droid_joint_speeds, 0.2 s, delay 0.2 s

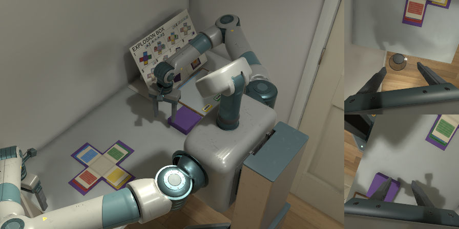R joints 90 45 -104 126 -99 78 -27, 481 -196 77, 1 1 -100, 95 32 1, 70. L joints 103 68 -112 103 -88 79 -36, 555 467 120, -1 0 -100, -94 -35 0, 110. Torso joints 698. Base. Camera -356 746 1431, 44 -52 -73, -77 -64 0

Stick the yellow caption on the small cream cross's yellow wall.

[0.11, 0.67, -0.16, 0.15, -0.05, -0.02, -1.84, 0.45, 0.00, 0.00, 0.00, 0.00, 0.00, 0.00, 0.00, 0.14, 0.000, 0.000, 0.000, 0.00]
